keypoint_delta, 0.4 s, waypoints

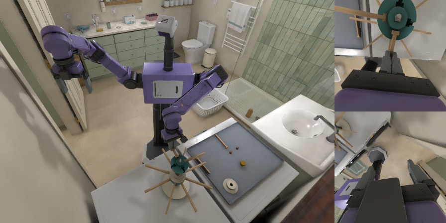R -371 441 567, 0 100 0, -100 0 -4, 94. L 53 724 473, 6 99 -12, -90 1 -43, 7. Base. Camera 1022, 3 70 71, 100 -4 0

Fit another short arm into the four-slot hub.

R500500500 L500509500505499503493499497 B500500500
